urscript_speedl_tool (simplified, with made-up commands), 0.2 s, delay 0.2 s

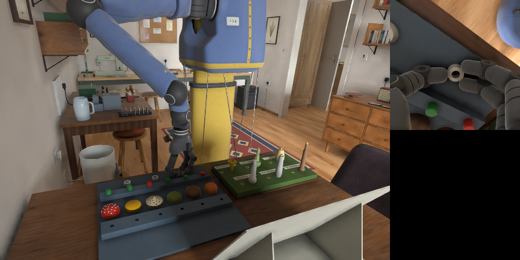R -45 533 856, 1 100 1, 62 -2 79, 17, tips 0 -22 159, 15 18 160, -15 18 160. Base. Camera 1293, 1 36 93, 100 -3 0

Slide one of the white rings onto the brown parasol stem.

speedl(in_tool([-0.002, 0.001, -0.016, 0.00, 0.00, 0.00]), a=5)
rq_move(230)
set_thumb([0.000, 0.005, -0.003])
set_index([0.000, -0.006, -0.001])
set_middle([0.000, -0.006, -0.001])
set_base([0.000, 0.000, 0.00])
